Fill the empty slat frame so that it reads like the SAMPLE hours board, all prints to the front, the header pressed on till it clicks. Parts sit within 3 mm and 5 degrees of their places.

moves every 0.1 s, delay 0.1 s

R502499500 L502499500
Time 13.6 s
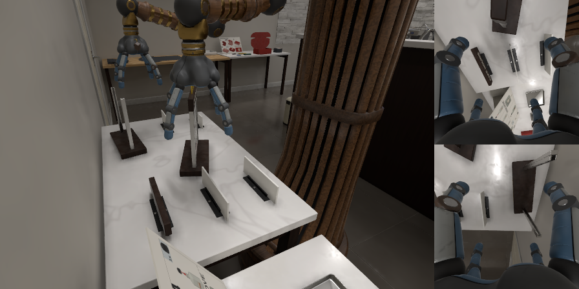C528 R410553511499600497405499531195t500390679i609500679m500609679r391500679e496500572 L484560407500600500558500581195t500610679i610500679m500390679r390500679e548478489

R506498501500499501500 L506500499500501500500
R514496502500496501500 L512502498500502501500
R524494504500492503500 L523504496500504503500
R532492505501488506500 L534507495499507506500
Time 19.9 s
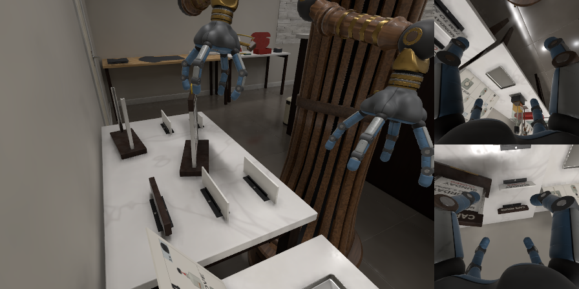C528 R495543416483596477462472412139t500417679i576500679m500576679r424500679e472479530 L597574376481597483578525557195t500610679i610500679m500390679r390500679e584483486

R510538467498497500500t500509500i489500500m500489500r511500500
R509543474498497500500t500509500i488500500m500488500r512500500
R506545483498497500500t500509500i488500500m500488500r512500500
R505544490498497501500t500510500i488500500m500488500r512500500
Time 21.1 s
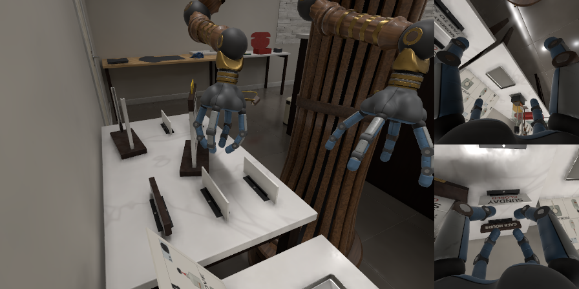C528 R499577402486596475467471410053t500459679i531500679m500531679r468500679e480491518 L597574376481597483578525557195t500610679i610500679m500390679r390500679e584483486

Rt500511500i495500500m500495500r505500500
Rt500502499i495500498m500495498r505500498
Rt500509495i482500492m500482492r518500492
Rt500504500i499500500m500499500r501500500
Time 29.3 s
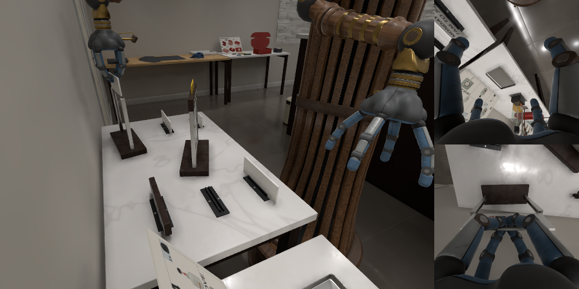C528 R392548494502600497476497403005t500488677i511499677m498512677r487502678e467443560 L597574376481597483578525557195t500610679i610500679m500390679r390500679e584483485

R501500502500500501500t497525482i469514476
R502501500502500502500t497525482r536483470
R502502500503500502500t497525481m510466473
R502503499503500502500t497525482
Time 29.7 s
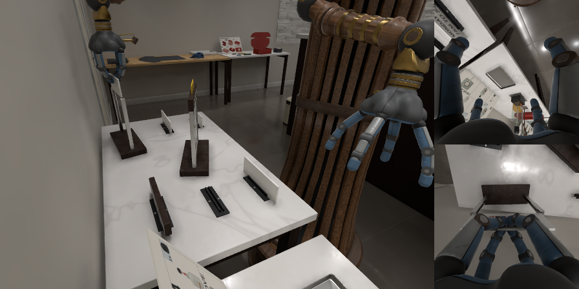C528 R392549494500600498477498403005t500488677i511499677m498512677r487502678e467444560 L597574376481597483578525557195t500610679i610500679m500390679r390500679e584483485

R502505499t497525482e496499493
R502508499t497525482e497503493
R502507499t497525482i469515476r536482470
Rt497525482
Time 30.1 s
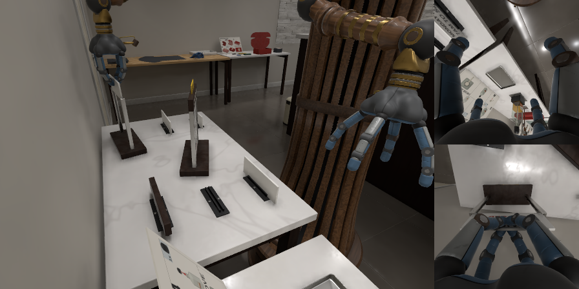C528 R392552493499600501477501403005t500488677i511499677m498512677r487501678e466444558 L597574376481597483578525557195t500610679i610500679m500390679r390500679e584483486

Rt497525482
Rt497525482
Rt497525481m511466473
Rt497525481r536481469
R502498500t496525481
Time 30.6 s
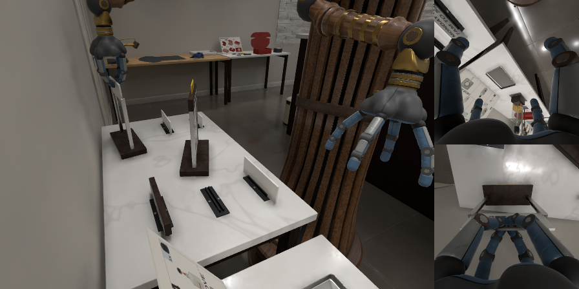C528 R392553493499600501477500403005t500488677i511499677m498512677r487501678e466444558 L597574376481597483578525557195t500610679i610500679m500390679r390500679e584483485

Rt496525482i470516476
R502498500t496525482
Rt496525482
Rt496525482
Rt496525482
R502499500t496525482i470517476
R502506500t496525482m512466474
R502515500t496525481
R502527500t496525481
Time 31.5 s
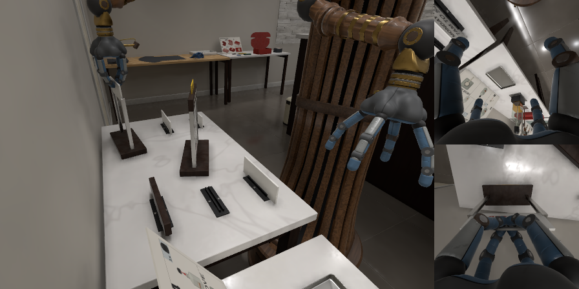C528 R392555493499600501477500403005t500488677i511499677m498512677r487501678e466446557 L597574376481597483578525557195t500610679i610500679m500390679r390500679e584483485

R501536500t496525481e500521485
R501541500t496525482e500523482
R502542500t496525482e501526480
R502543500t496526482i470518476e502527478
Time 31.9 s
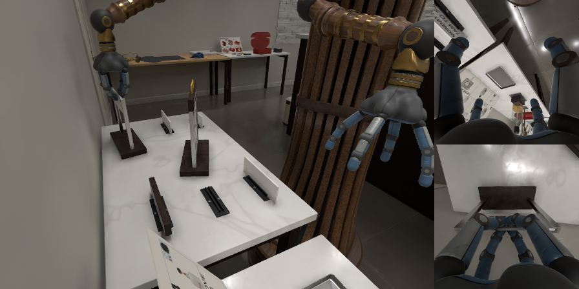C528 R392571493499600501477500403005t500488677i511499677m498512677r487501677e467456550 L597574376481597483578525557195t500610679i610500679m500390679r390500679e584483485

R502544499t496526482e502528476
R502543500t496526482e503527475
R502540500t496526482
R502533500t496526481m513466473
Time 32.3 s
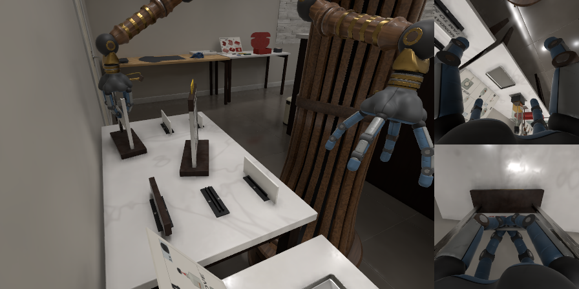C528 R392589493500600500477500403005t500488677i511499677m498512677r487501677e468465543 L597574376481597483578525557195t500610679i610500679m500390679r390500679e584483485

R502527500t496526481
R501519500t496526481
R501512500t496526481i470519476
R502505500t495526482
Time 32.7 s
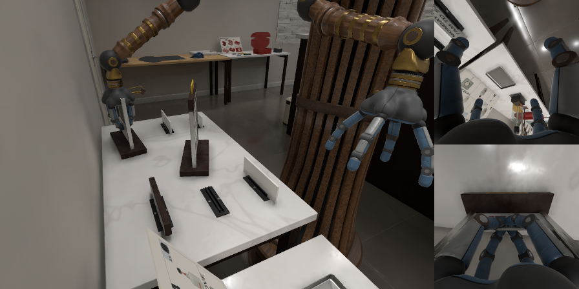C528 R392603493499600500477500403005t500488677i511499677m499512677r487501677e470474533 L597574376481597483578525557195t500610679i610500679m500390679r390500679e584483486

Rt495526481
Rt495526481
Rt495526481
Rt497519488i476509483m509474482r530490478
R501499500t499506497i493504496m503492496r508496495
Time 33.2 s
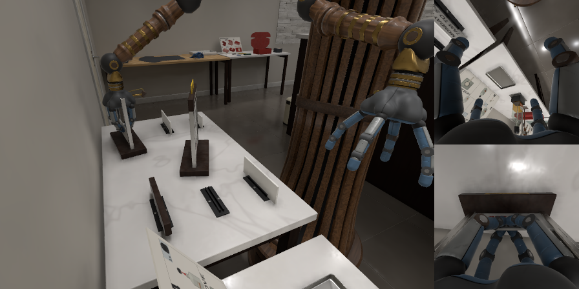C528 R392604493499600501477500403005t500488677i511499677m498512677r487501678e470474533 L597574376481597483578525557195t500610679i610500679m500390679r390500679e584483486

R501500500t500499500i501500500m500501500r499500500
R502500500t500499500i501501500m500501500r499500500
Rt500499499i502501499m501502499r499499499
Rt500498499i502501499m501502499r499499499
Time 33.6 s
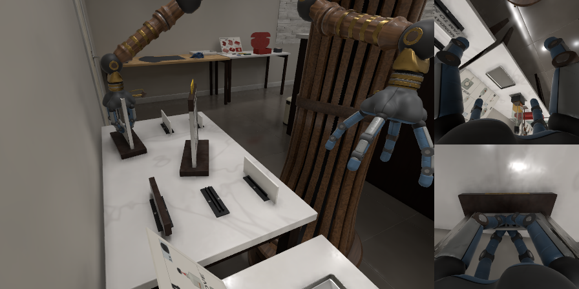C528 R392604493499600501476500403010t500485678i513498678m497515678r485502678e470475533 L597574376481597483578525557195t500610679i610500679m500390679r390500679e584483486

Rt500497499i503501499m501503499r497499499
Rt500499500i501501500m501501500r499499500
R502492500t500493500i509502501m501507500r493498500
R502484500t500491501i511501502m501509501r491499501
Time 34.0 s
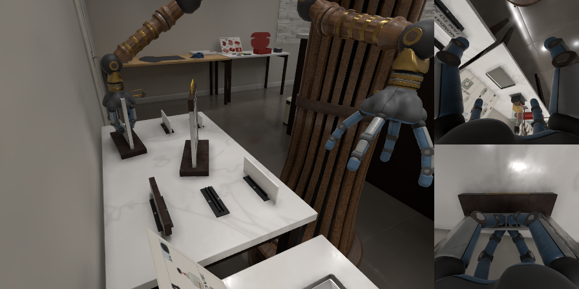C528 R392604493499600501477500403016t500482677i517499677m499518677r482501677e470474533 L597574376481597483578525557195t500610679i610500679m500390679r390500679e584483486

R502473501500500501500e495484517
R503462502500501501500e495477525
R507457506500501504500t500498501m501503501e500475537
R512458510499501508500r499499501e507476546
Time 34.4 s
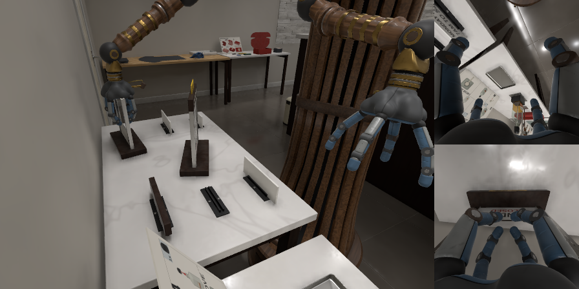C528 R393589494495600501476500403032t500474678i526500679m499526678r474501678e469465547 L597574376481597483578525557195t500610679i610500679m500390679r390500679e584483486

R517462514499501510500e514478550
R522466519499502512500e521481551
R526469523499502513500e528485552
R531474528499502512500e534489551
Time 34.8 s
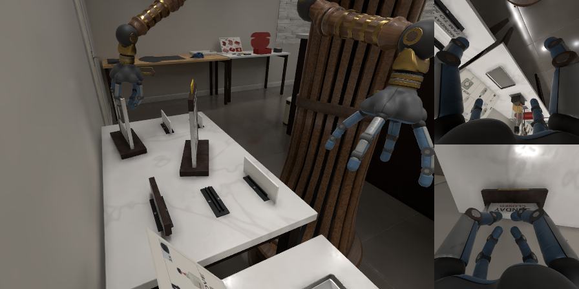C528 R400574502476597500474494404034t500473679i526500679m500527679r474500679e478455570 L597574376481597483578525557195t500610679i610500679m500390679r390500679e584483485

R536479532499503511500e538492548
R538486535500503507500e536492540
R538492536501503502500e522478530
R538499536502503499500e507465520
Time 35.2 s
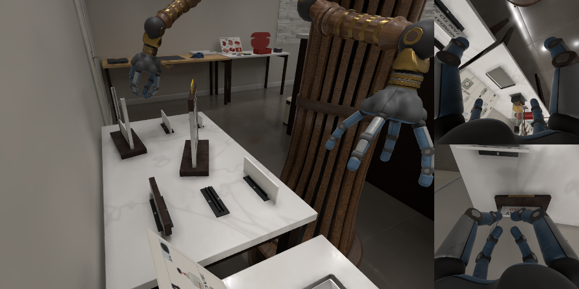C528 R415568517466594502471491405034t500473679i526499679m500527679r474500679e493449589 L597574376481597483578525557195t500610679i610500679m500390679r390500679e584483485

R537505537502503498500e503464515
R534510535502503498500e505474512
R532512531502502497500e507484510
R527513525501502497500e505491506
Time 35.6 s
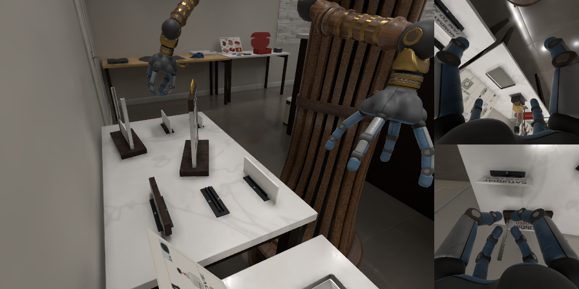C528 R430572532468595506467494406034t500473679i526499679m500527679r474500679e496438595 L597574376481597483578525557195t500610679i610500679m500390679r390500679e584483485

R520513520501501497500e501495502
R514512513501501497500e498498499
R508509507
R504504503
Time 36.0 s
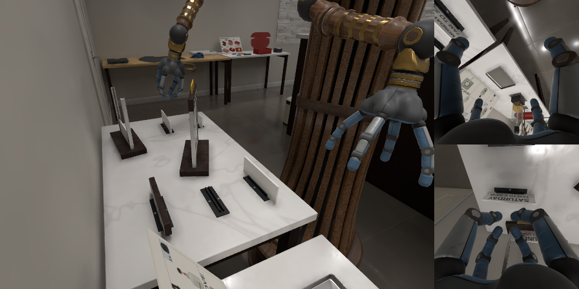C528 R436577538471595507465496406034t500473679i526499679m500527679r474500679e497437596 L597574376481597483578525557195t500610679i610500679m500390679r390500679e584483485

hold
hold
R499506501500500498500
R495516503499500495500
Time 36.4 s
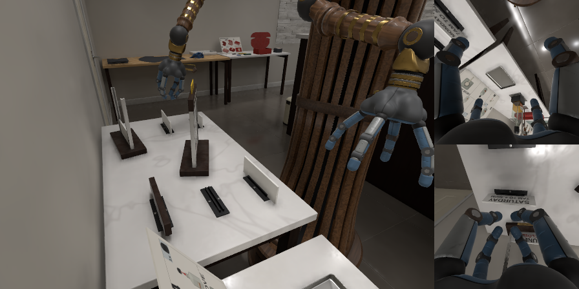C528 R436579539472596507465497406034t500473679i526499679m500527679r474500679e496438596 L597574376481597483578525557195t500610679i610500679m500390679r390500679e584483485

R490527506498500490500
R486534508497500487500e474511475
R486538507496499485500e481525475
R490539505496499485500
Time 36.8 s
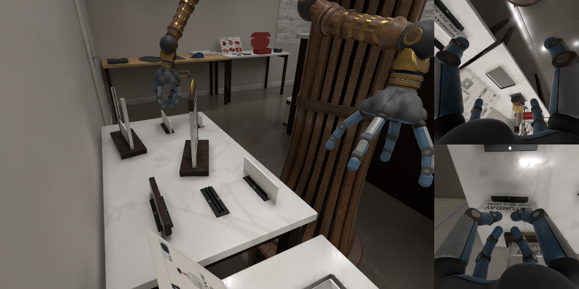C528 R431594542491600503465500406034t500473679i526499679m500527679r474500679e487444586 L597574376481597483578525557195t500610679i610500679m500390679r390500679e584483485

R496536502497500490500
R501530500
R503522500
R503514501500500500500
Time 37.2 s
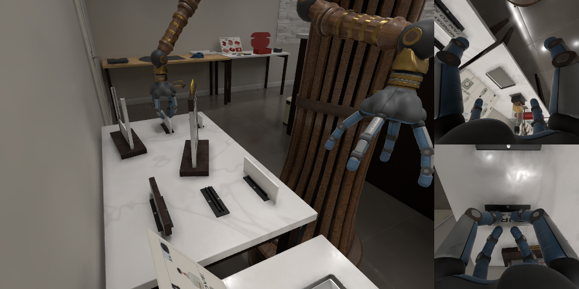C528 R430608542500600500465500406034t500473679i526499679m500527679r474500679e485456578 L597574376481597483578525557195t500610679i610500679m500390679r390500679e584483485

R502507500
hold
hold
hold
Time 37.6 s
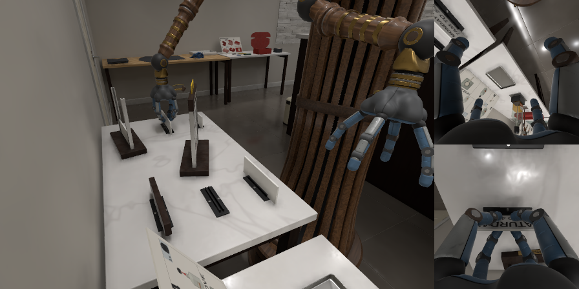C528 R430610542501600500466500406034t500473679i526499679m500527679r474500679e485458577 L597574376481597483578525557195t500610679i610500679m500390679r390500679e584483485

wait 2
Rt500505500i496501500m500496500r506500500
hold
Rt500506500i495500500m500495500r506500500
Rt500505500i495500500m500495500r506500499
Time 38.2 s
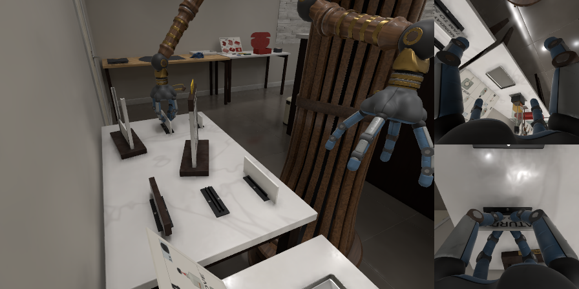C528 R430610542500600500466500406027t500477679i523500679m500524679r478500679e485458577 L597574376481597483578525557195t500610679i610500679m500390679r390500679e584483485

Rt500505500i495500500m500495500r506500499
Rt500506500i495500500m500495500r506500500
Rt500506500i495500500m500495500r505500500
Rt500501500i495500500m500495500r500501500
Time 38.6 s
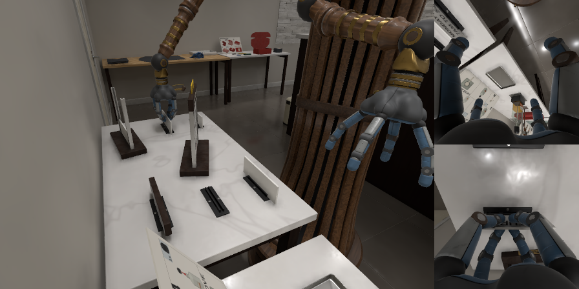C528 R430610542500600500466500406015t500483680i518500679m500518679r484500679e485458577 L597574376481597483578525557195t500610679i610500679m500390679r390500679e584483485

Ri495500500m500494500r499500499
Rt500503499i498500499m500498499r503499499
Rt500514493i485500491m501485491r518499491
Rt500524486i472501480m501472480r532499480
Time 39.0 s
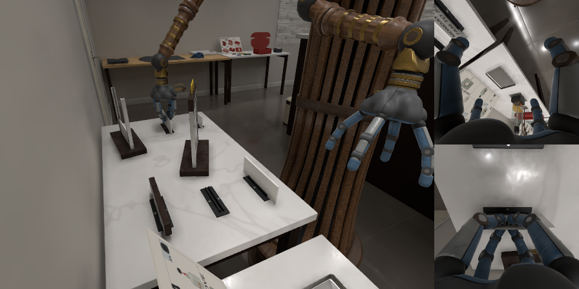C528 R430610542500600500466500406012t500484680i515499679m499516680r484501679e485458577 L597574376481597483578525557195t500610679i610500679m500390679r390500679e584483485

Rt500528480i464501471m501463470r539498469
Ri467502474r538497470
R502494500t500525482i468502475m503465472r537496471
R502486500i469503476m503465473r536495472e498490503
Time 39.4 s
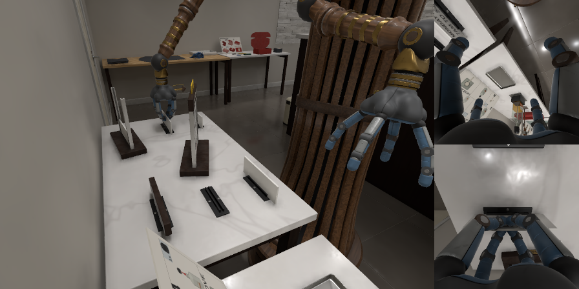C528 R430610542500600500465500406005t500489678i511499676m498513677r488503678e485458578 L597574376481597483578525557195t500610679i610500679m500390679r390500679e584483485

R501475500500500501500e498481508
R500463498500499503500e497471512
R498455495501499506500e499465515
R495452490503499511500
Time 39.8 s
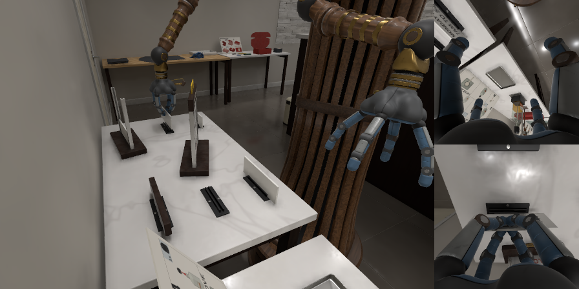C528 R429598541497600501466499406005t500489678i511498676m498513677r488503678e485445583 L597574376481597483578525557195t500610679i610500679m500390679r390500679e584483485

R492452485503498514500i469504476m503465473r536494471
R490454482503498516500
R487456480502498515500
R484458476501498511500t499525482i469505476m504465473r536493471
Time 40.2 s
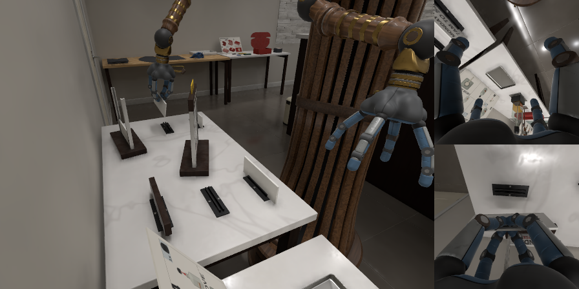C528 R424577535475597505469497405005t500489678i511498676m498513677r488503678e488435590 L597574376481597483578525557195t500610679i610500679m500390679r390500679e584483485

R481459474500497507500
R479461472499497503500
R477463471499497498500
R476465469498497492500t499525483i469506477r536492472
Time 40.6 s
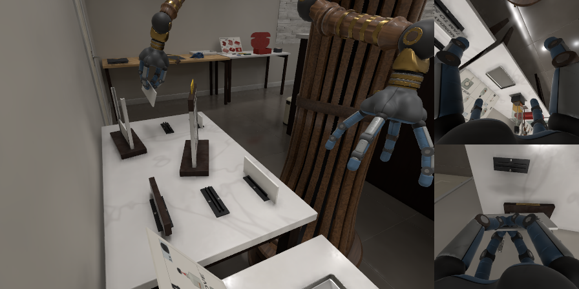C528 R415560523468595503473494404005t500489678i511499676m498513677r488503678e482426586 L597574376481597483578525557195t500610679i610500679m500390679r390500679e584483485

R473466467498498488500t499525483e471480470
R471469466499498485500t499525482r537491471e473497468
R472474465499498485500t499525482e472504463
R473479465499498486500t499525482i469507477e472506459
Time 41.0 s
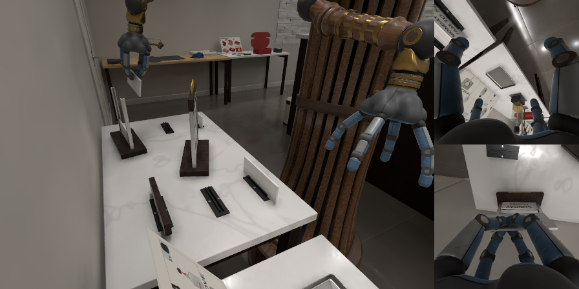C528 R403547509486599501475497403005t500489678i511499676m498513677r488503678e470421572 L597574376481597483578525557195t500610679i610500679m500390679r390500679e584483485

R476485469499499489500t499525482r537490471e475508460
R482492474499499493500t498525482
R487497482t498525482
R494503490t498525482i470508477m505465473
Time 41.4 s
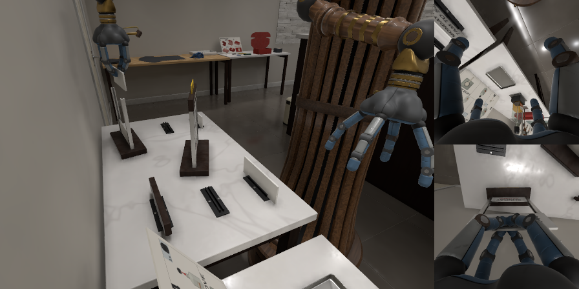C528 R393542496500600499477499403005t500489678i511499676m498513677r488503678e462424558 L597574376481597483578525557195t500610679i610500679m500390679r390500679e584483485

R499504497t498525482r537489471
R501502500t498525482
Rt498525482
Rt498525482i470509477
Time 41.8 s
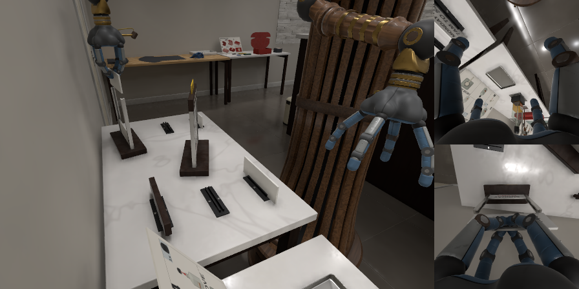C528 R392544494500600499477499403005t500489678i511499676m498513677r488503678e462426557 L597574376481597483578525557195t500610679i610500679m500390679r390500679e584483486

Rt498525482r537488470
R502498500501500500500t498525482
Rt498525482
R502498500500500500500t498525482
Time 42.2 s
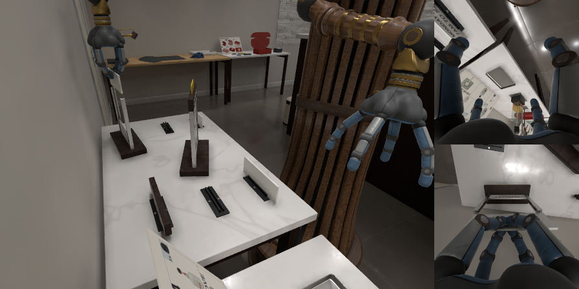C528 R392544494500600500477500403005t500489678i511499676m498513677r488503678e461425556 L597574376481597483578525557195t500610679i610500679m500390679r390500679e584483485

R501499501498501499500t498525482i470510477r537487470
R499502503496502497500t498525482
R499505504497501497500t498525482
R500506502t498525482m506465472
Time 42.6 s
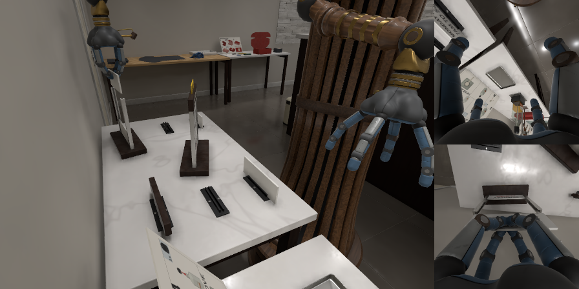C528 R391545495503600497475498403005t500489678i511499676m498513677r488502678e462427557 L597574376481597483578525557195t500610679i610500679m500390679r390500679e584483485

R501505500t498525482
R502504500t497525482i470511478r537486470
R502503500t497525482
R501501502t497525482
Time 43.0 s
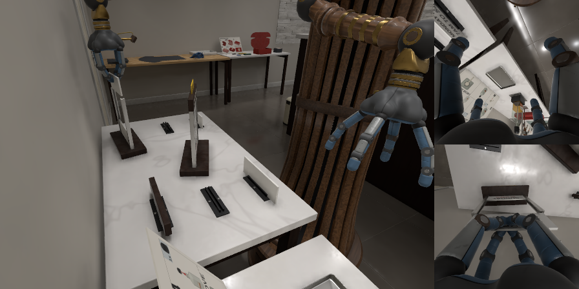C528 R391548495503600496476497403005t500489678i511499677m498513677r488502678e462430556 L597574376481597483578525557195t500610679i610500679m500390679r390500679e584483485

R500500502t497525482e498500495
R501501501501500502500t497525482r537485470e497499495
R502502500503500502500t497525482i470512477
R503503499503500502500t497525482
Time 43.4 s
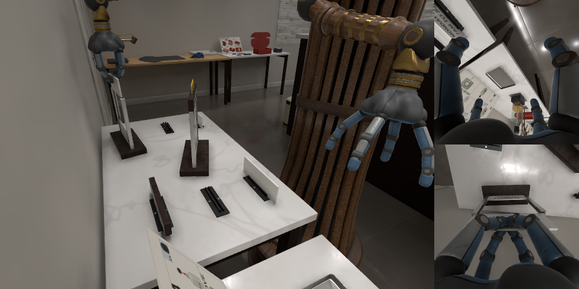C528 R391549495502600498476499403005t500489678i511499677m498513677r488502678e461430555 L597574376481597483578525557195t500610679i610500679m500390679r390500679e584483485

R502504499502500502500t497525482
R502507500t497525482m507465472r537484469
R502507500t497525482i471512478
Rt497525482
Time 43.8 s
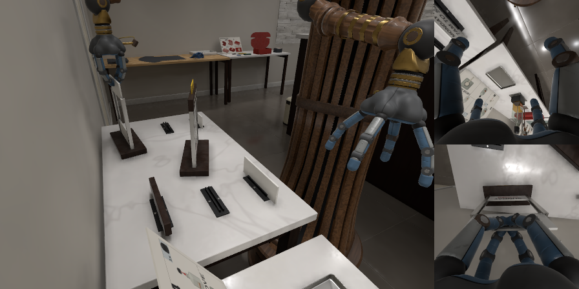C528 R391552494500600500476500403005t500489678i511499677m498513677r488502678e461431554 L597574376481597483578525557195t500610679i610500679m500390679r390500679e584483486

Rt497525482
Rt497525482i471513478
Rt497525482r537483469
R502503500t497525482
R502511500t497525482
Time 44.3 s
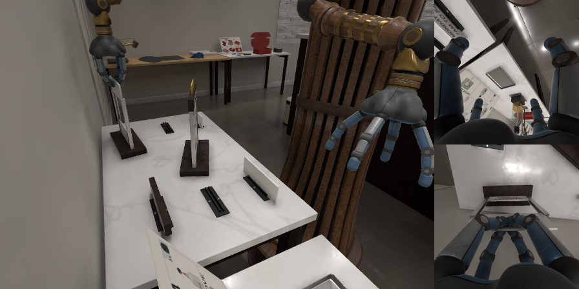C528 R391553494500600500476500403005t500489678i511499677m498513677r488502678e461432554 L597574376481597483578525557195t500610679i610500679m500390679r390500679e584483486

R502523501t496525482
R501533501t496525482i471514478e498524485
R501541501t496525482r537482469e498529481
R501544500t496525482m508465472e500533480
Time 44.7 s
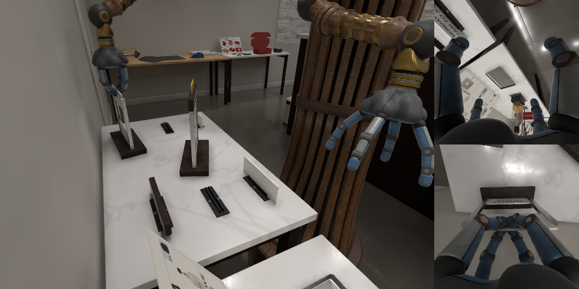C528 R391567495501600500476500403005t500489678i511499677m498513677r488502678e461441549 L597574376481597483578525557195t500610679i610500679m500390679r390500679e584483485

R502542501t496525482
R502535500t496525482
R502527500t496525482
R502519500t496525482i471515478r538481468
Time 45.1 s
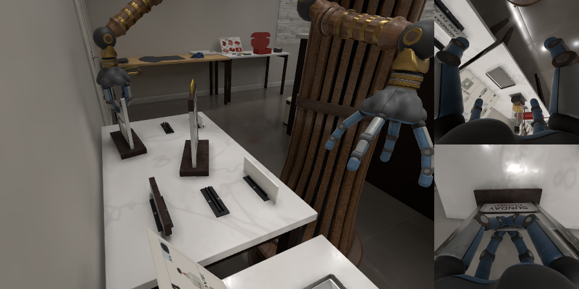C528 R391584495501600500476500403005t500489678i511499677m498513677r488502678e462453543 L597574376481597483578525557195t500610679i610500679m500390679r390500679e584483486

R502510500t496525482
Rt496525482
Rt496525482
Rt496525482
Rt496525482
